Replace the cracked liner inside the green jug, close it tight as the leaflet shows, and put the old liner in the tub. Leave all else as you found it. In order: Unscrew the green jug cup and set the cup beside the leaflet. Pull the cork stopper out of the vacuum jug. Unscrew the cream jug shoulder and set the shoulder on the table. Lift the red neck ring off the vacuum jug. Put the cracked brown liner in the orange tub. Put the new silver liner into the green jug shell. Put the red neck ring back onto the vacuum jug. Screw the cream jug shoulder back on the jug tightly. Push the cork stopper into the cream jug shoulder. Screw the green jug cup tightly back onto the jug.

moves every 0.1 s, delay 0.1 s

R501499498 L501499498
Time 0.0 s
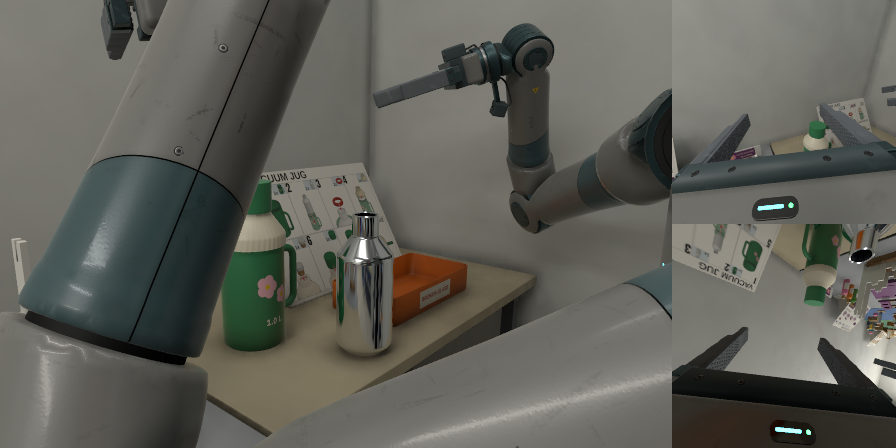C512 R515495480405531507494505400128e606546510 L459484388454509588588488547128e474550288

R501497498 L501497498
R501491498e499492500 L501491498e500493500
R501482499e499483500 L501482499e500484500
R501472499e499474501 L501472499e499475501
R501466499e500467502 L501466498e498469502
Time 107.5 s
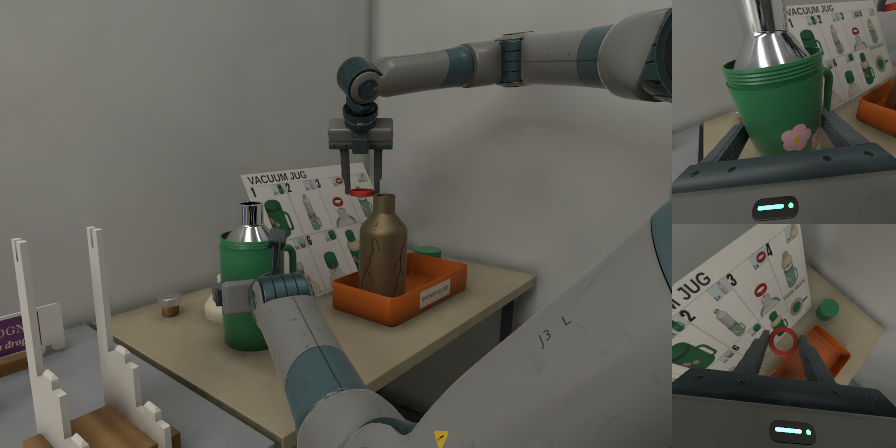C512 R511541528503585553600500495053e591473515 L460577467469524592595500532109e513568326

R448474448500462500500e481486495
R450476445500461500500e480487494
R452478442500461500500e481489494
R454480439500461501500e482491494
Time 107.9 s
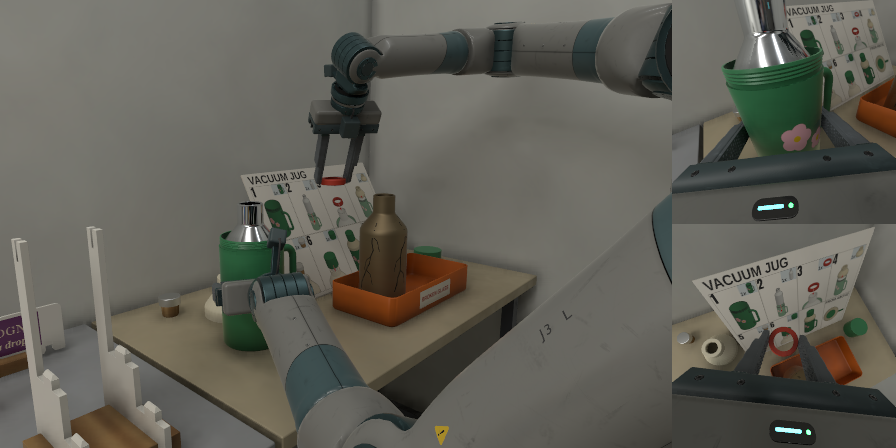C512 R494534511482585550593499536053e585468513 L460577467469524592595500532109e513567326

R455482437499462501500e480490493
R458484435499464501500e476491491
R459487433499465500500e473492490
R461490432500467500500e471494489
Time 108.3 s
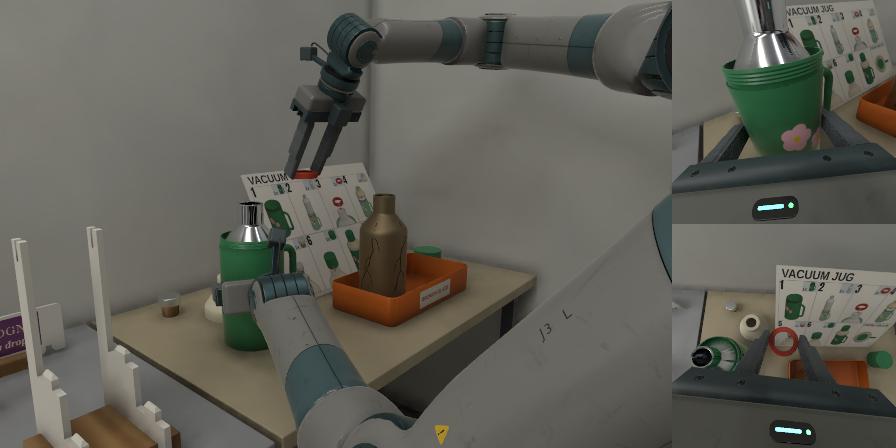C512 R480528492463585538571500570053e579465511 L460577467469524592595500532109e513567326

R462493432500469501500e468495487
R463496434500473501500e465496485
R465499439499477501500e464498484
R470501451499483500500
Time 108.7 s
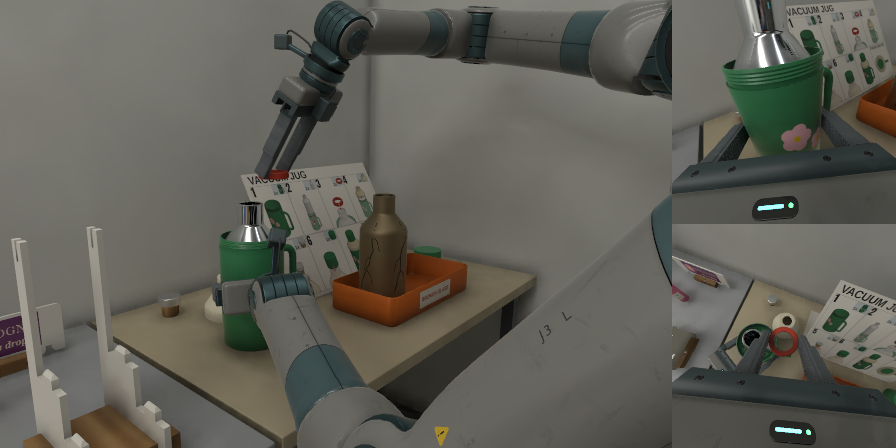C512 R468527471453585524544500590053e569462507 L460577467469524592595500532109e513567326

R476502465499488500500
R486502479
hold
R498499495
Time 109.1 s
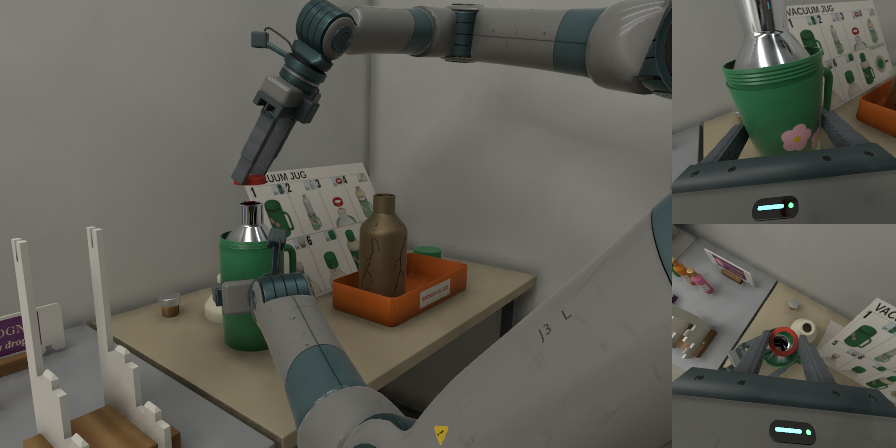C512 R460528460450585517533500595053e560462503 L460577467469524592595500532109e513567326

hold
hold
hold
R501505499501500501500
R502512498
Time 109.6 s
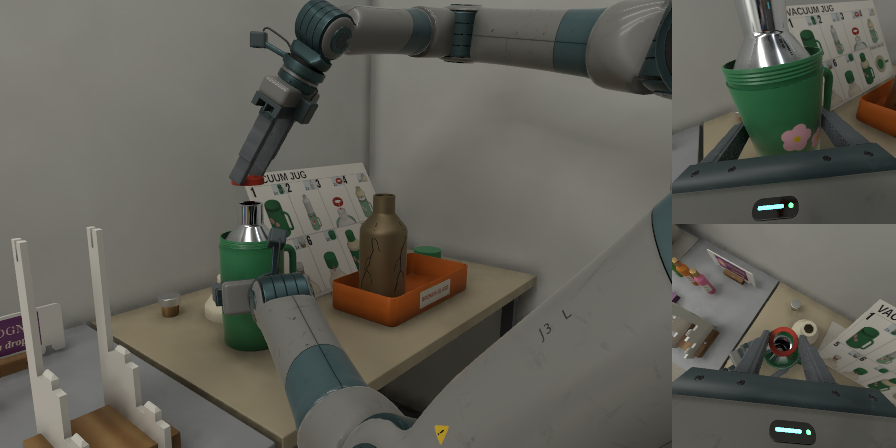C512 R460528460450585516532501595053e559462502 L460577467469524592595500532109e513567326

R502517498
R502518498
R501517498
R501515498
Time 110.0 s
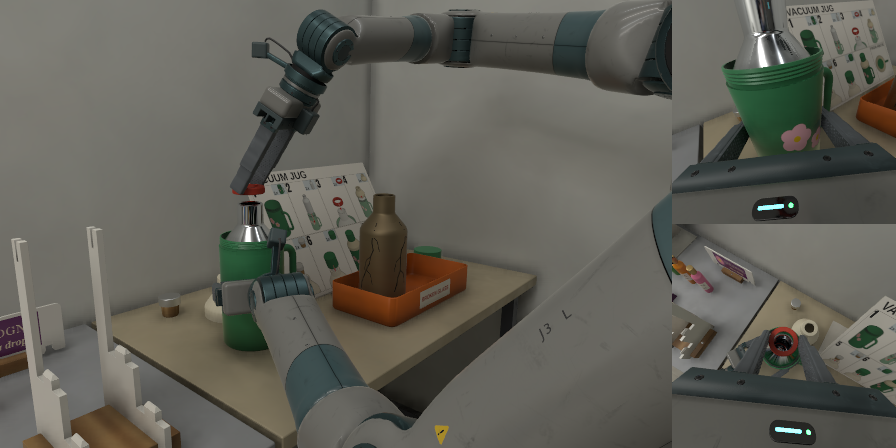C512 R460532460449585517532500595053e559465503 L460577467469524592595500532109e513567326

R501513499
R501511499
hold
R500503499
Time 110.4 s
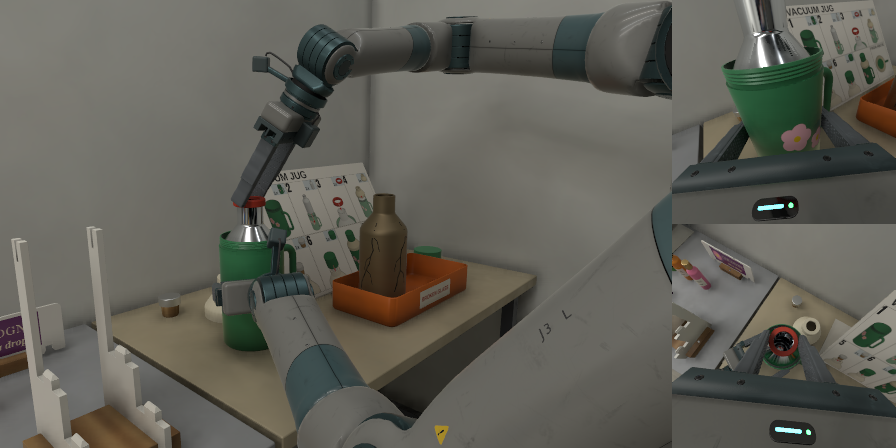C512 R460537460450585517532500595053e559468503 L460577467469524592595500532109e513567326

hold
hold
hold
R501500499501500500520
hold
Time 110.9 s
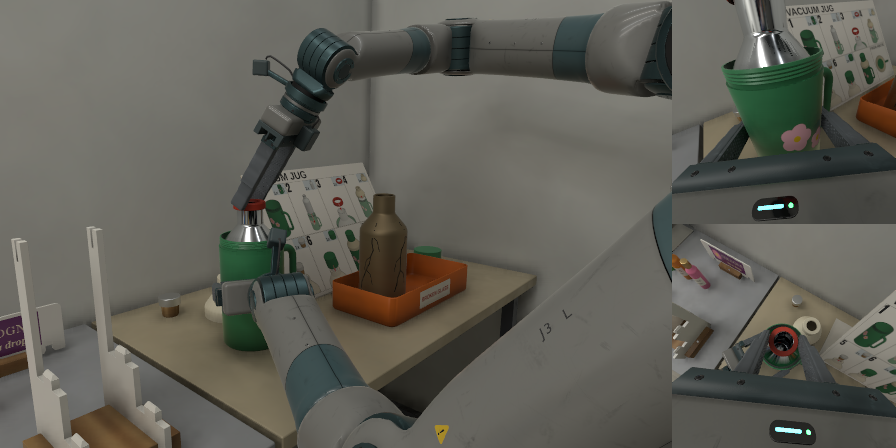C512 R460538460449585517532500595053e558468503 L460577467469524592595500532109e513567326

hold
hold
R500497498
R500489498499501500500e500493499
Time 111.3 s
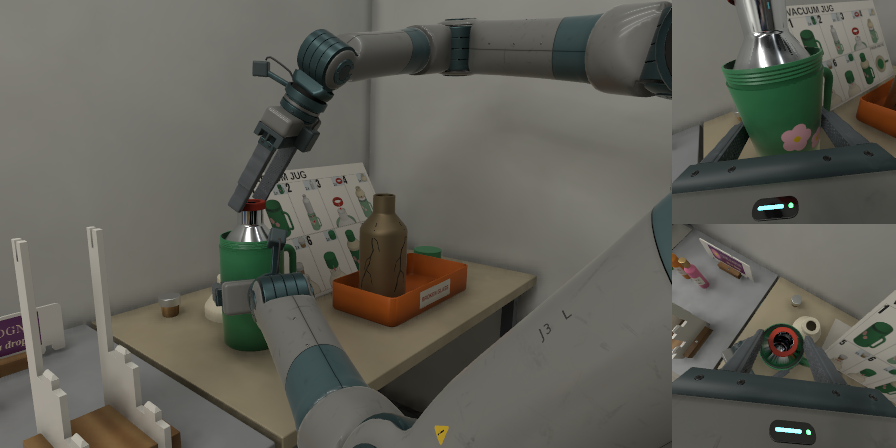C512 R460538460449584518532500595073e558468503 L460577467469524592595500532109e513567326

R497482500498502500505e497489496
R489484506495508499500
R481493513490516497510
R474509523484528495500
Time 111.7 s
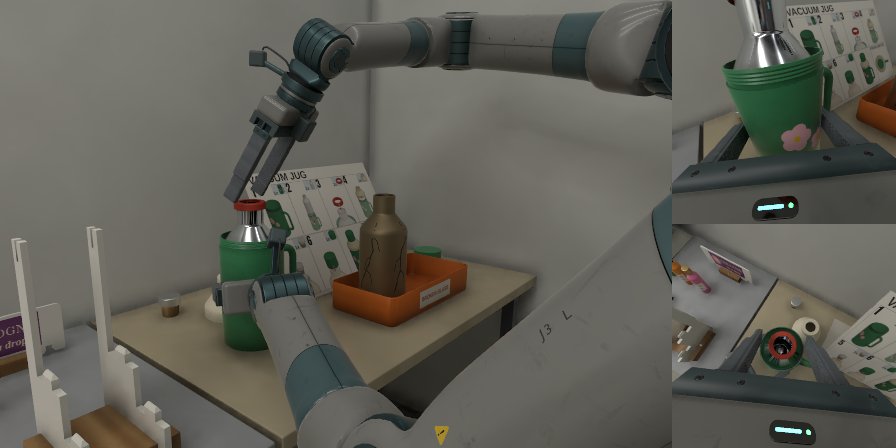C512 R459534461451585517536502593088e558466502 L460577467469524592595500532109e513567326

R472521531479538493510
R476531535476546492500e473521486
R482535536476550491510e473522485
R489537534478553491500e473523484
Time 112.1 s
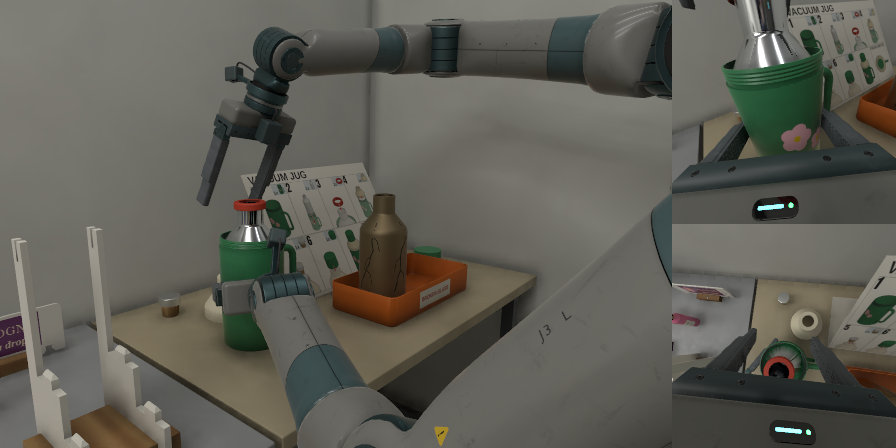C512 R450541470465593514571517569108e551469499 L460577467469524592595500532109e513567326

R494539532480554490510e472523482
R497542531483555489500
R499544531485554488508
R500548528488552488500
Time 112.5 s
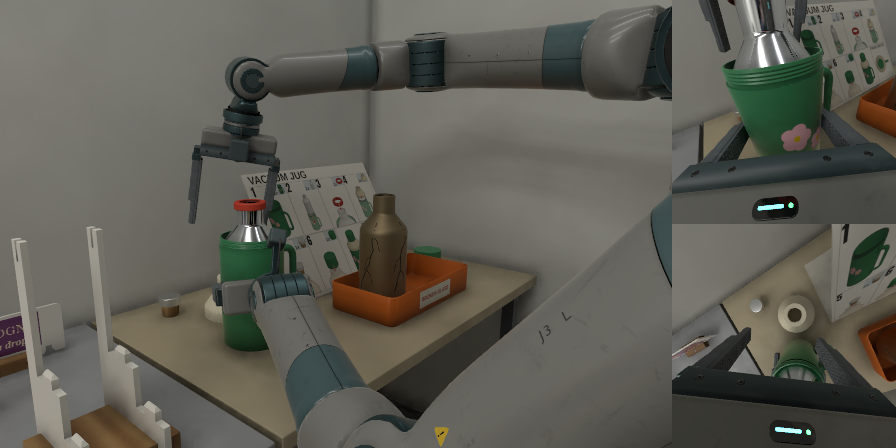C512 R447554481483598508598516512126e543476493 L460577467469524592595500532109e513567326

R501548525490547489500
R501542518494536492500
R501533512496525494500
R500520506
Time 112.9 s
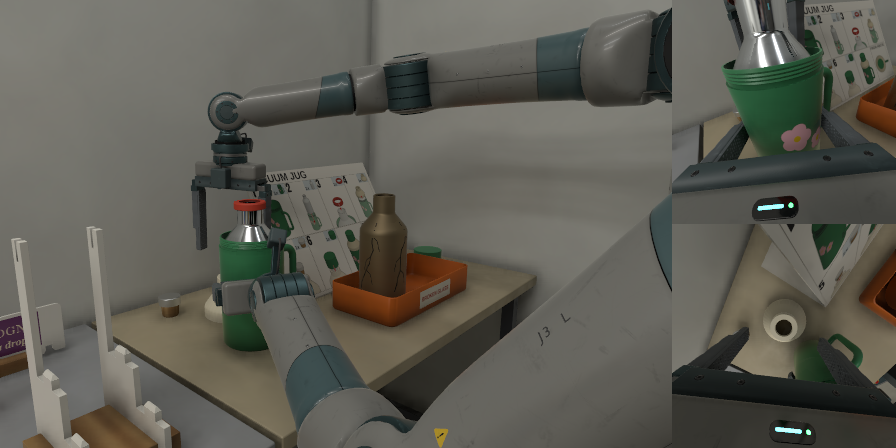C512 R447569489498600501593502463126e534486485 L460577467469524592595500532109e513567326

R500509502500506499500
hold
hold
R501499499
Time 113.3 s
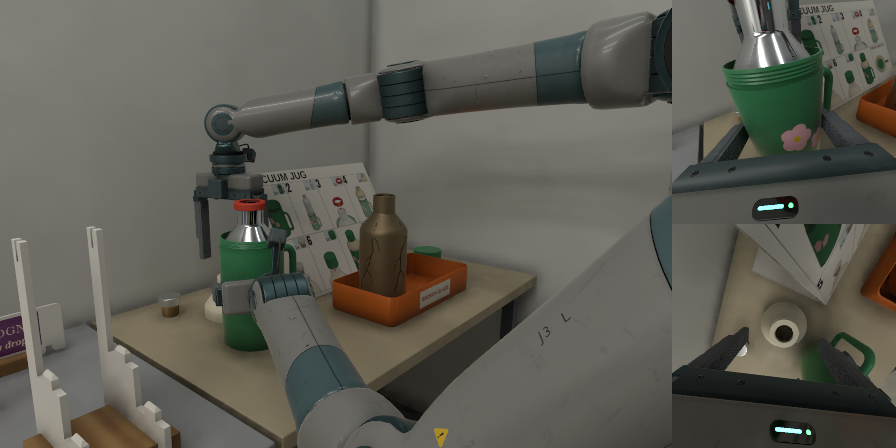C512 R447573490500600500590500456126e531490482 L460577467469524592595500532109e513567326

hold
R501501499
R501510499
R501523498
R500536498e490522486
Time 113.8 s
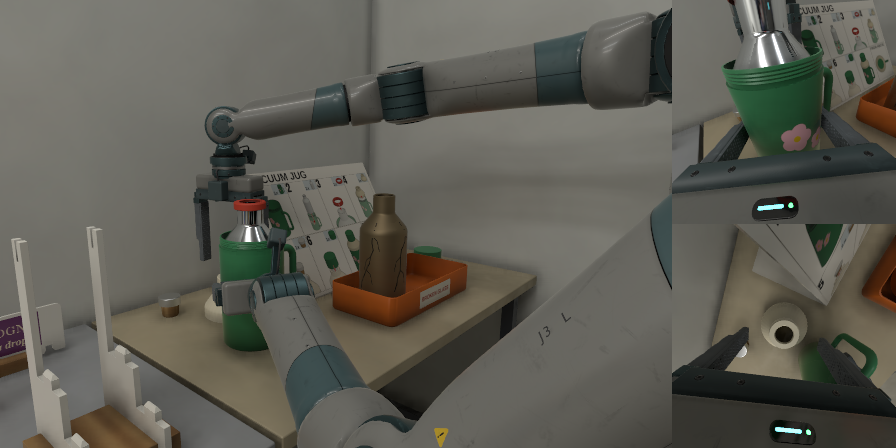C512 R447574491500600501590500456126e531491482 L460577467469524592595500532109e513567326

R500545498e490527483
R501548498500500500500e488529480
R502545499
R501537498
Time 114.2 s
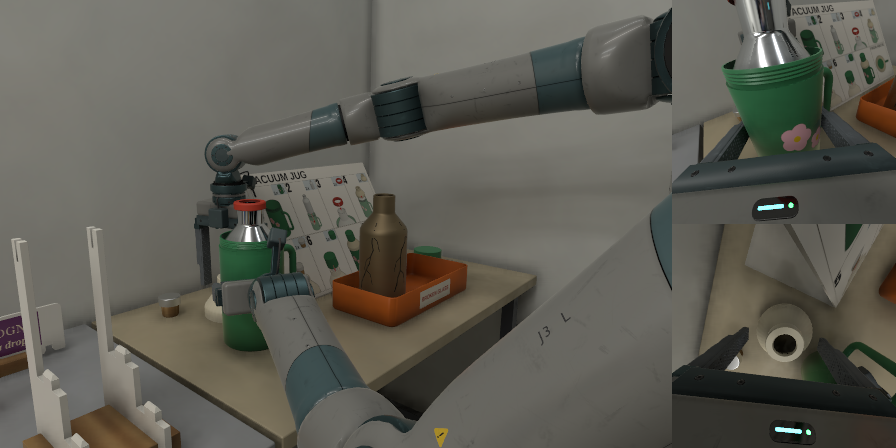C512 R447589490500600500590500456126e529498479 L460577467469524592595500532109e513567326

R502527499
R501515498
hold
hold
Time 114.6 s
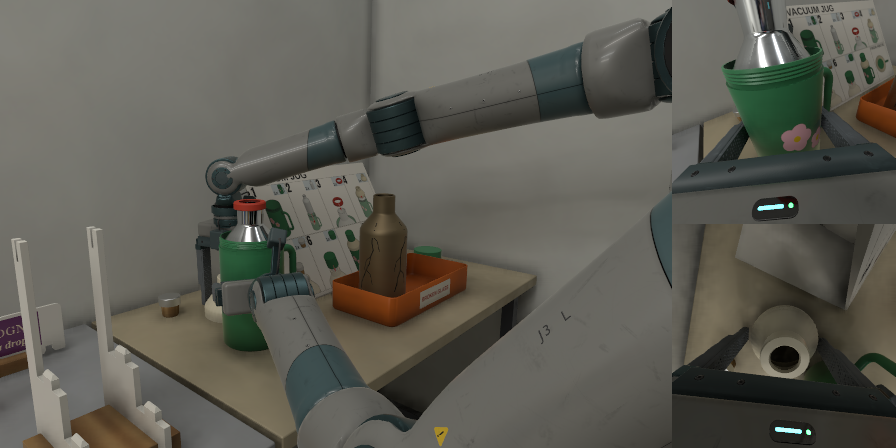C512 R447597490500600500590500456126e527504475 L460577467469524592595500532109e513567326

hold
R501499499500500500460
R502499499500500500460
R501499499500500500490
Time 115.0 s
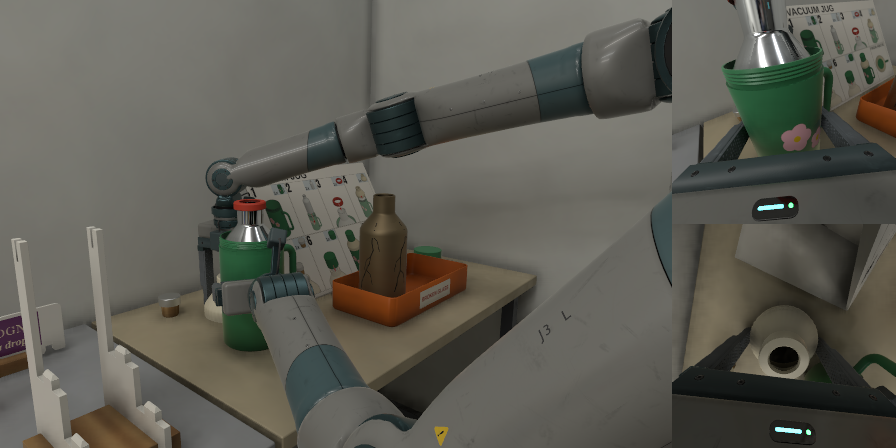C512 R447598490500600500590500456115e527505474 L460577467469524592595500532109e513567326

R502499498500500500490
R502499498500500500490
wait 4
R501489498
R501477498
R500457498
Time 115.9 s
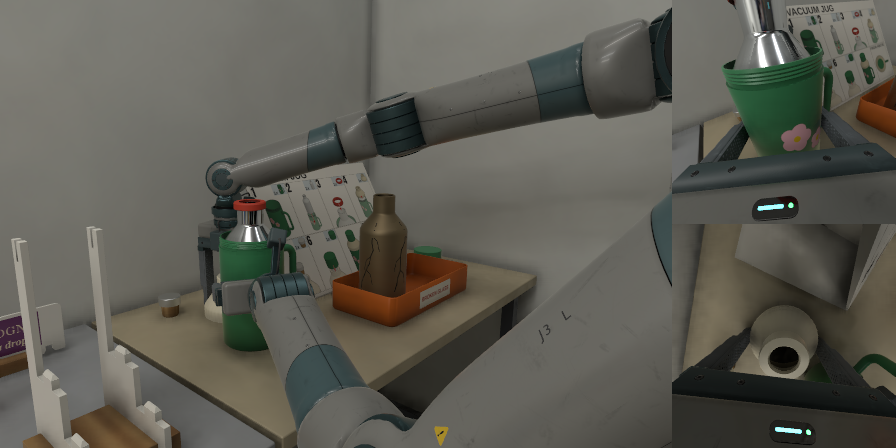C512 R447598490500600500590500456115e527505474 L460577467469524592595500532109e513567326

R500442497
R498432495e503462510
R497427493500499500500e498459506
R495427491500492500500
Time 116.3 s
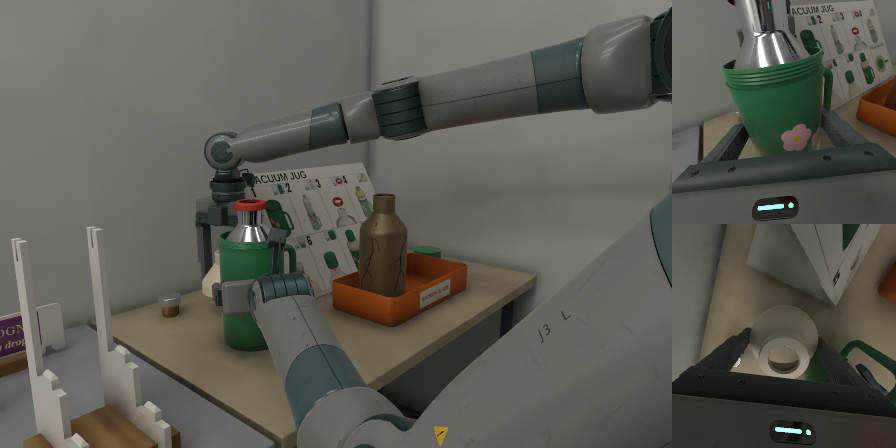C512 R446583490500600500590500456115e530496480 L460577467469524592595500532109e513567326

R494430490500483500500
R493440489500468500500
R494449489500455499500
R494458489500446499500
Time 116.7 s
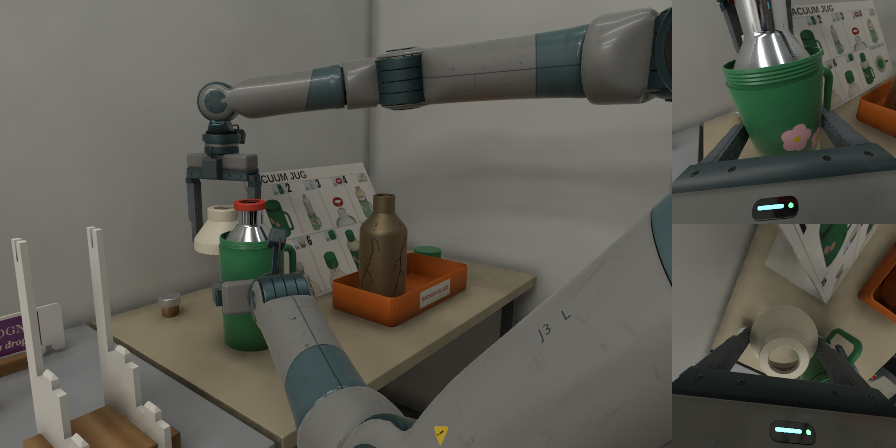C512 R444561487499600500595501470115e530484481 L460577467469524592595500532109e513567326

R495464490500442499500e491484487
R495468490500441500500e490486488
R495470489500441500500e490486487
R495471489501441500500e492489488
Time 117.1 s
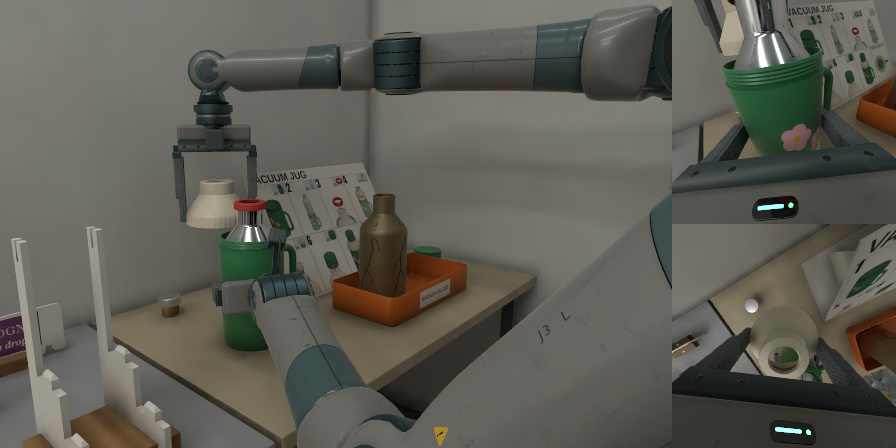C512 R442549484500600500595500530115e528478479 L460577467469524592595500532109e513567326

R495473489501441500500e491489487
R496474489501440500500e492490488
R496475489500440500500e491490487
R496476488500440500500e491491487
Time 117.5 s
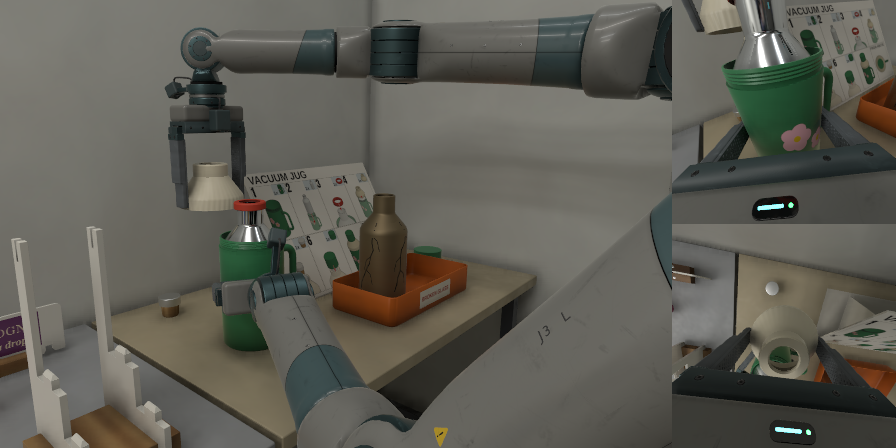C512 R440540481500600500557500582115e526474476 L460577467469524592595500532109e513567326

R497477488500441500500e490491487
R497477487501441500500
R497478486501441500500
R498479485501440500500
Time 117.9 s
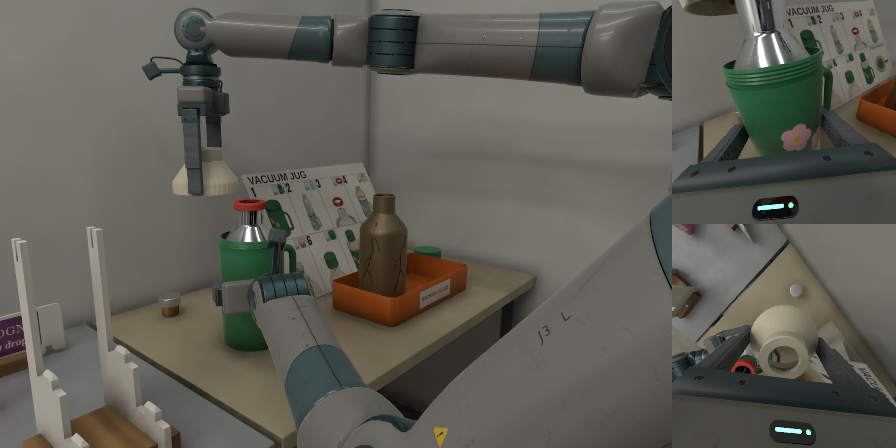C512 R439533478500600500495500600115e525470474 L460577467469524592595500532109e513567326

R499480485500440500500
R501480484500440500500e495492492
R503481482500440500500e497490494
R506482481500440500500
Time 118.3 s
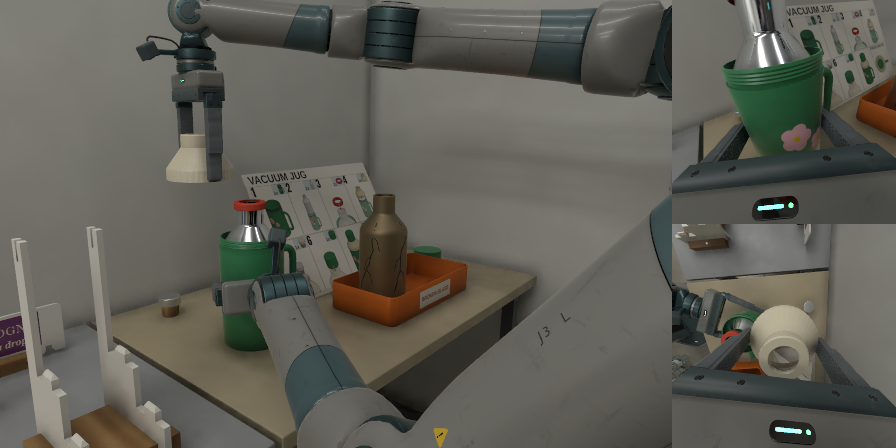C512 R438527474499600500435500576115e524468472 L460577467469524592595500532109e513567326

R509485480500440500500
R513489481500441500500
R517493482500441500500
R521497484500441500500e511501515
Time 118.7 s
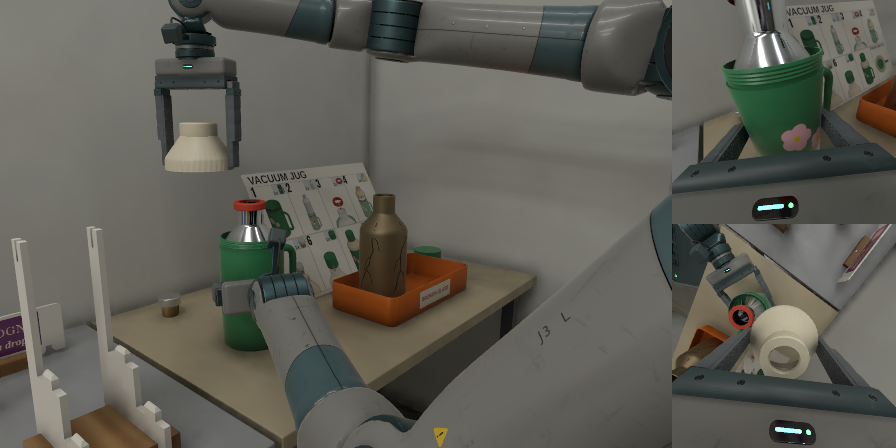C512 R440523468499600500402499520115e525465474 L460577467469524592595500532109e513567326

R523501485500440499500e513501515
R525504487500440499500
R526506488500440500500
R528509490500440500500
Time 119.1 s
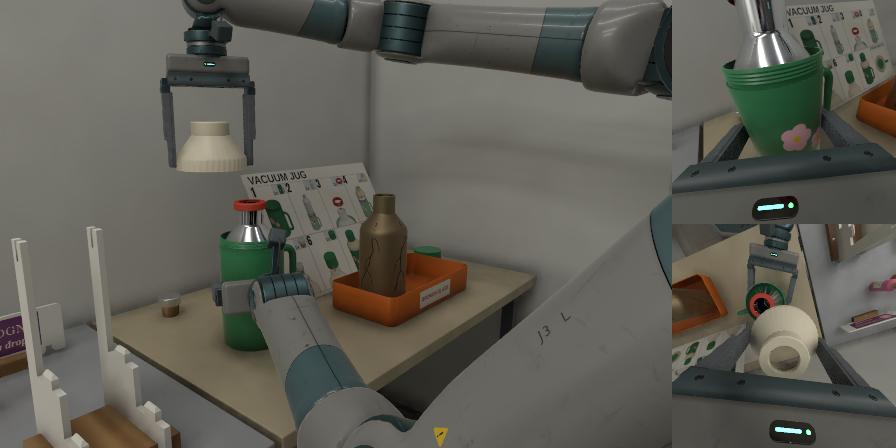C512 R446523464500600500410500456115e530465480 L460577467469524592595500532109e513567326

R529511491500441500500e518509520
R530515491500441499500e518512519
R530518491500443499500e518511518
R526519491500451499500
